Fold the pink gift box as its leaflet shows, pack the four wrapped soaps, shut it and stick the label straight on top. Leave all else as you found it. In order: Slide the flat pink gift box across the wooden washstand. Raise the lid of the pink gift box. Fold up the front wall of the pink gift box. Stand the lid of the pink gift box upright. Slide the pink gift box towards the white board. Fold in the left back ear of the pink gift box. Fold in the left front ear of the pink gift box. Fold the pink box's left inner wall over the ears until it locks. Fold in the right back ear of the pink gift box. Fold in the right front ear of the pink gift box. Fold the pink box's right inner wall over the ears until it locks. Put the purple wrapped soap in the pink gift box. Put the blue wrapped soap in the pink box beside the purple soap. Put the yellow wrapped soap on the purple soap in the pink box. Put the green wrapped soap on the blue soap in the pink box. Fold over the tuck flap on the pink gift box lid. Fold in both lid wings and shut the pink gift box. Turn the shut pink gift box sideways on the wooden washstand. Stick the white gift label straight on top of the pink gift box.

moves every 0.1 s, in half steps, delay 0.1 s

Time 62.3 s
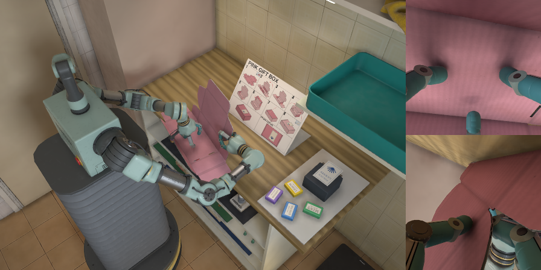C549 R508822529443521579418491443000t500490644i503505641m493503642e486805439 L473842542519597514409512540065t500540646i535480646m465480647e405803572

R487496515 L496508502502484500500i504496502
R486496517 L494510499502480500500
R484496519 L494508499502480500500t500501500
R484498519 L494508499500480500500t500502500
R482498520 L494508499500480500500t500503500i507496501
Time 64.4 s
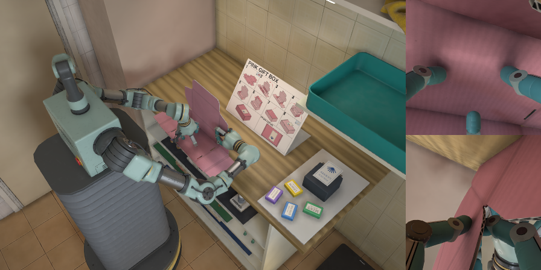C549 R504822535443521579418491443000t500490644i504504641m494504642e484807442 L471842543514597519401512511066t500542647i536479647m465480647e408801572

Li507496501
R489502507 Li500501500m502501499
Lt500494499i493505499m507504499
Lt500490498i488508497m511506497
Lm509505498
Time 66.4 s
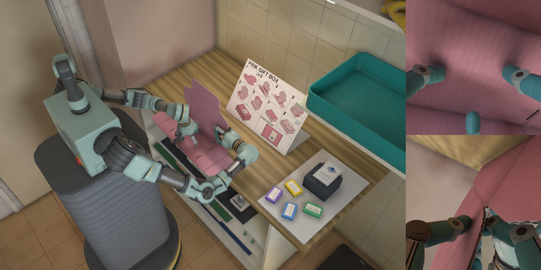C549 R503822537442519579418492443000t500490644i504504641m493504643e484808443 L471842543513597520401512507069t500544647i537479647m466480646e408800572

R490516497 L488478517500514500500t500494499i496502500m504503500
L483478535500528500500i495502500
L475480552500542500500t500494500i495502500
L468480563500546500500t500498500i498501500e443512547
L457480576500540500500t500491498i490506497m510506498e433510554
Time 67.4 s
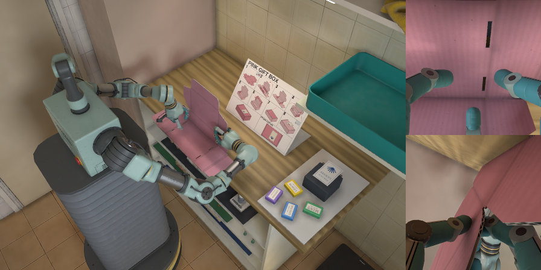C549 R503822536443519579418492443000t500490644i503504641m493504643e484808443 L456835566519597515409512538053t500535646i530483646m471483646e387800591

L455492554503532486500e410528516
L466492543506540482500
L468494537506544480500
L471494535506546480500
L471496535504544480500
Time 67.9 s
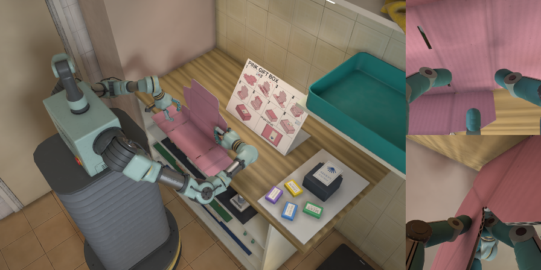C549 R503822536443519579418492443000t500490644i503504641m493504643e484808442 L446833579532594511421520558054t500535646i531482646m470482646e367804596

L473494536504544480500
L473494536504544478500
L473494536506546478500e418504500
L473496534506546480500e424502499
L477496532506546480500
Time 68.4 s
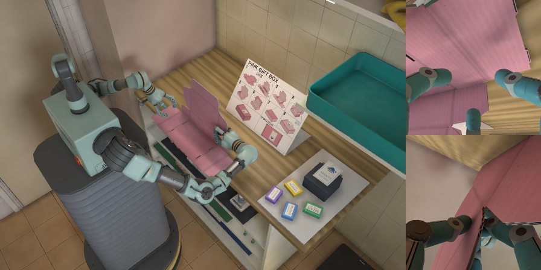C549 R503822536443520579418492443000t500490644i503504641m493504643e484808443 L440832586547588501447528580055t500535646i531482646m469482646e348806597

L483496529504546480500
L489498527504546480500
L498498524504544480500
L506500521504544478500
L517500516504544478500e507508493
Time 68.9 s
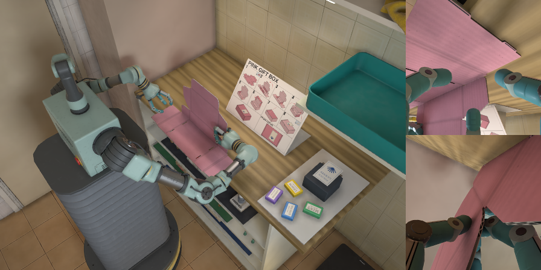C549 R503822536443520579418492443000t500490644i503504641m493504643e484808442 L437832592557581486481530593055t500535646i531482646m469482646e337805597

L525502510504546478500e523512492
L533502507506546480500e539512494
L538502504506546480500
L542502504506544480500
L542502502504544480500
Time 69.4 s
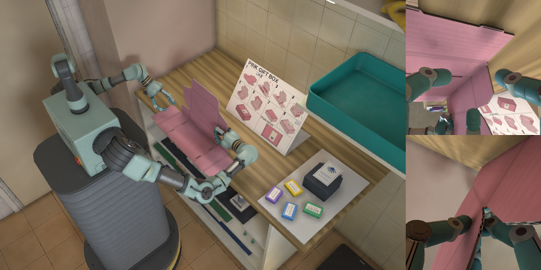C549 R503822536443520579418492443000t500490644i503504641m493504643e484808443 L443832594561572469517527595055t500535646i531482646m469482646e341807596

L542502502504544480500
L542502502504544480500
L538502502506540480500
L532502501506534484500
L520500500503522490500
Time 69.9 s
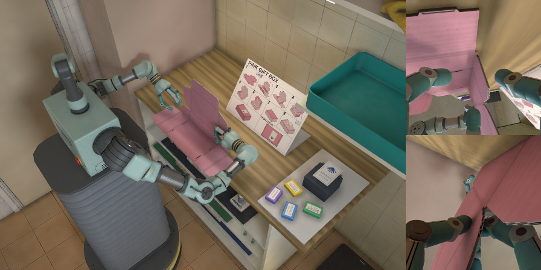C549 R503822536443520579418492443000t500490644i503504641m493504643e484808443 L452833594558565451550520585055t500535646i531482646m469482646e354807596

hold
L502498500500504498500
hold
hold
L505502488
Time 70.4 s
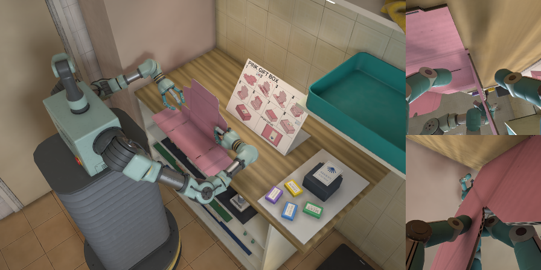C549 R503822536443520579418492443000t500490644i503504641m493504643e484808442 L455833594556563446559516579055t500535646i531482646m469482646e359806596

L512508477
L522514462
L524514454
L506506456493490505500
L485496462489476513500
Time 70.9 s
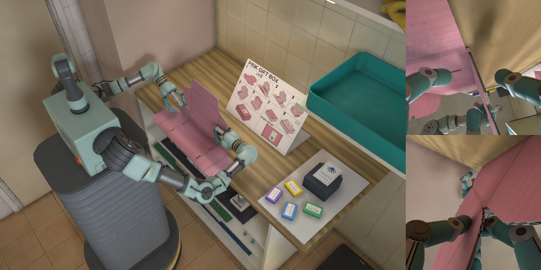C549 R503822536443520579418492443000t500490644i503504641m493504643e484808442 L457835590556563446559516579055t500535646i531482646m469482646e361808594

L471490467484466517500
L471486467482460516500e451518489
L477488468484460517500
L483490468486458517500
L489490467488460519500
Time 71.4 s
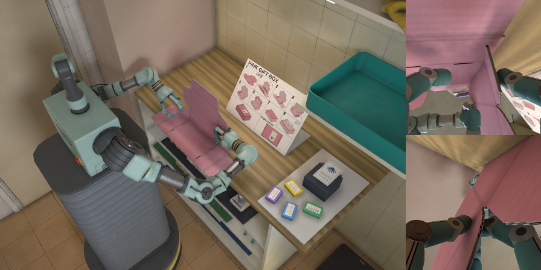C549 R503822536443520579418492443000t500490644i503504641m493504643e484808442 L454834582561564453538530588055t500536647i531482646m469482646e352812591

L491490463488460519500
L496490455488460521500
L501490446488462523500
L512486433490470525500t500498500e541506492
L527486424492480525500
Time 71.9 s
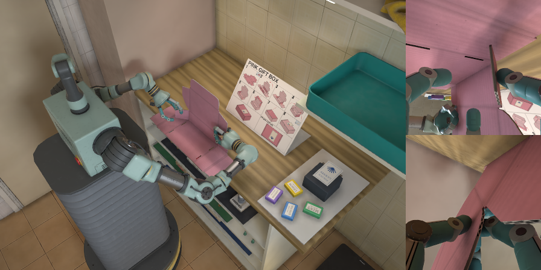C549 R502822536442520579418492443000t500490644i503504641m493504643e484808443 L453833574563569466506540591055t500536647i531482646m469482646e349813590

R494516497 L544488422496488518500
L559494429501494506500
L570502444507496495500
L576506461511496487500
L572508479512494481500t500498499e546532442
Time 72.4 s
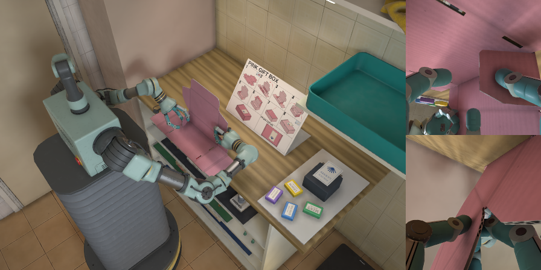C549 R503822537442520579418492443000t500490644i503504641m493504643e484808443 L461831561559575470492542590055t500536647i531482646m469482646e363815586

L557508493510494481500
L518504500503496492500
L478496502497502506500
L437488512490504517500t500501500
L413486530486508519500
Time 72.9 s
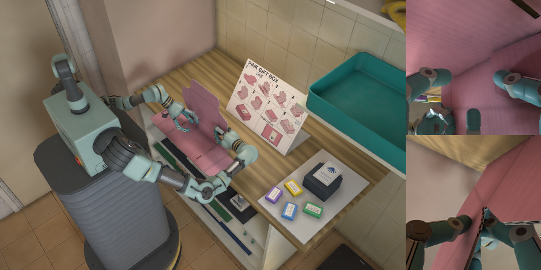C549 R503822536442519579418492443000t500490644i503504641m493504643e484808443 L471833557566571476493538592053t500534646i531482646m469482646e369819579

L408492556489508511500t500502501e422472555
L416496576494508497500e408480541
L420496585497510488500e397484528
L420490585498512484500e395478528
L427480569489504493500e413470530
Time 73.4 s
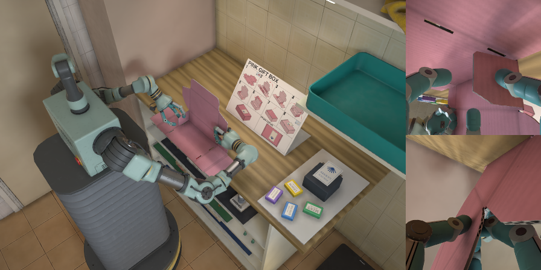C549 R503822536442519579418492443000t500490644i503504641m493504643e484808443 L454832568561573468496543590055t500536647i531482646m469482646e352814589

L437472554478492504500
L444462543466480515500
L444458539462476518500
L443462531462476520500
L442472519462478520500
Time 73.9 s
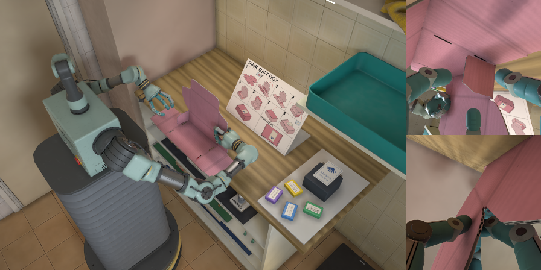C549 R503822536442520579418492443000t500490644i503504641m493504643e484808443 L440826580562568460490557581055t500536647i531482646m469482646e336805596

L442492498462478520500
L442510480462478518500
L443526462462478518500e442502480
L444534454462478518500e442508472
L447538449462478520500
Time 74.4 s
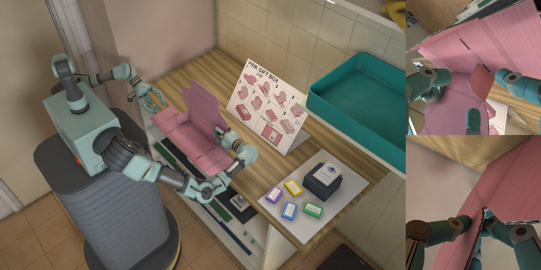C549 R503822536442520579418492443000t500490644i503504641m493504643e484808443 L427824580560564452468574559055t500536647i531482646m469482646e324799598

L451536447462478518500
L464532440466480517500
L482528432473484513500
L509518427483490508500
L529508432
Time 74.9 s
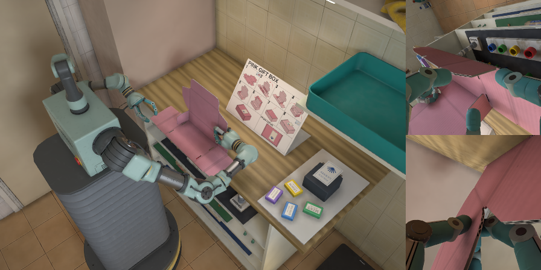C549 R502822536442520579418492443000t500490644i503504641m493504643e484808443 L418832568560558445451581532055t500536647i531482646m469482646e313801591

L529500453
hold
hold
hold
hold
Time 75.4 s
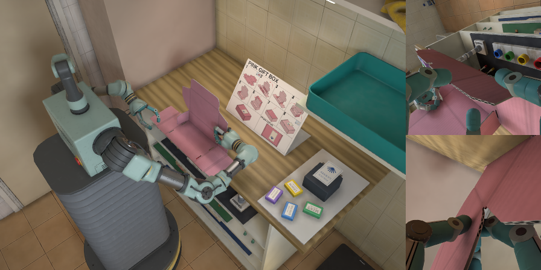C549 R503822536442520579418492443000t500490644i503504641m493504643e484808443 L422833559560557444449581528055t500536647i531482646m469482646e317806589

hold
hold
L500500500
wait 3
L511492491500496500500e515510495
L523484486502494500500e524516496
L538472502e541512508
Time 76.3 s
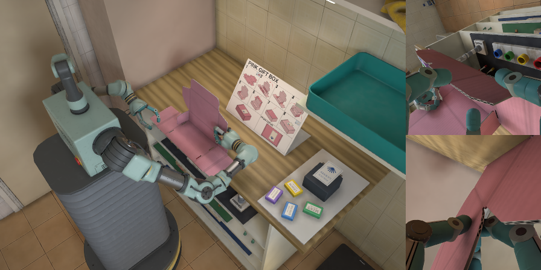C549 R503822536442520579418492443000t500490644i503504641m493504643e484808443 L423833559561557445449581528055t500536647i531482646m469482646e317806589

L548466523502500498500
L561464536502504496500
L570466527505508492500
L576468503505510492500
L574470479505510492500
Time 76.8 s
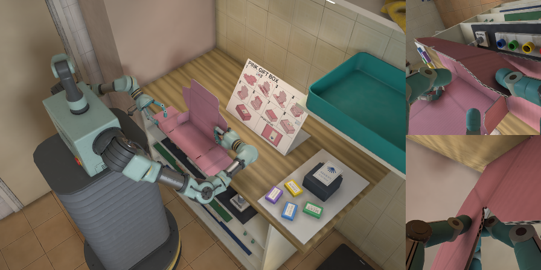C549 R503822536443520579418492443000t500490644i503504641m493504643e484808443 L433827562562557446450582529056t500537647i531482646m469482646e328807592

L569476454505510494500t500498499
L558484439507510495500e580524486
L545494426506512497500t500497499e571526477
L532502421506514497500e561526474
L514512417506518499500e547524474
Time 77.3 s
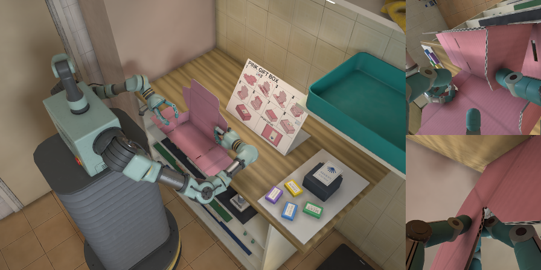C549 R503822537442520579418492443000t500490644i503504641m493504643e484808443 L447823554559557443456582536055t500536646i531482646m469482646e346811592

L498520417506522501500t500498500
L487524428504522500500
L483522448504518500500
L493506487500504500500
L505486527498490500500t500501500
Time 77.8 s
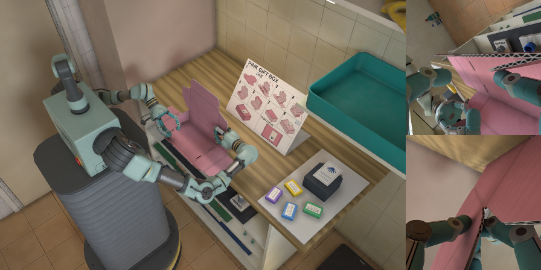C549 R503822536442520579418492443000t500490644i503504641m493504643e484808443 L448827538551559437463581545054t500534646i531482646m469482646e352815587

L511472569494478499500
L503470595492474501500t500502500e467476525
L478480606492476501500e443474527
L456492598492478501500
L450500566489482493500
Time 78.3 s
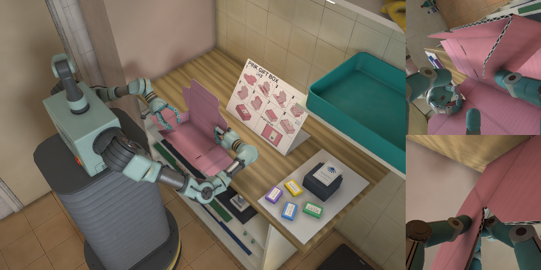C549 R503822536442520579418492443000t500490644i503504641m493504643e484808443 L448824551558557442457582537055t500535646i531482646m469482646e347812591

L455502528483482484500
L457502492482484478500
L450502473484486478500
L438504456
L433504441e424512451
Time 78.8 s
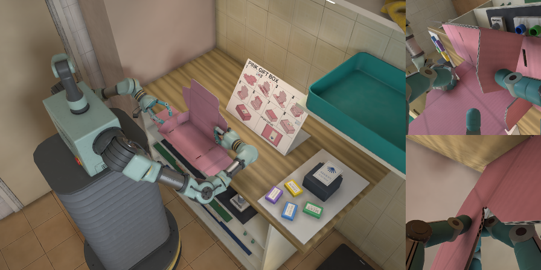C549 R503822536442520579418492443000t500490644i503504641m493504643e484808443 L438824558570544445462589523055t500535646i531482646m469482646e329813586

L465506426
L503508422
L528506442
L530504477
L530500503t500501501
